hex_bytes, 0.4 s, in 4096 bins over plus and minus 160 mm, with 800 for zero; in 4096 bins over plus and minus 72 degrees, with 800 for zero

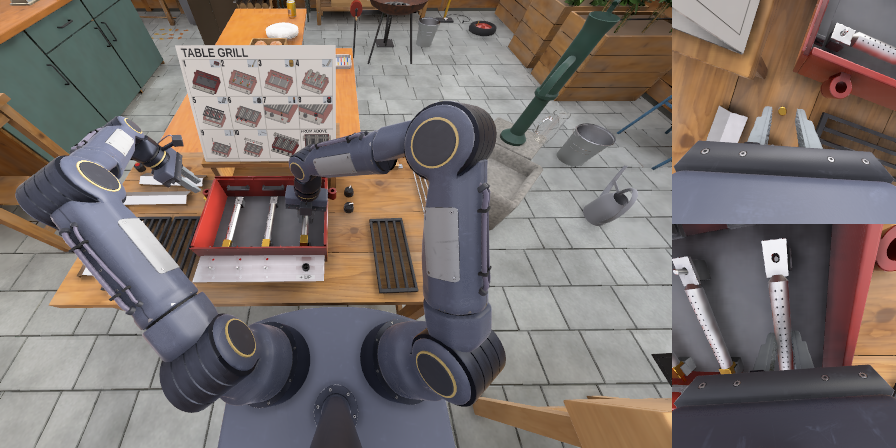R -92 609 396, -13 99 -4, 99 13 0, 20. L -463 598 523, 33 94 9, 27 0 -96, 31. Base. Camera 1504, 0 85 53, 100 0 0

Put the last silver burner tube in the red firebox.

80C8128728078207ECFFF800800800800800800B7F800800800
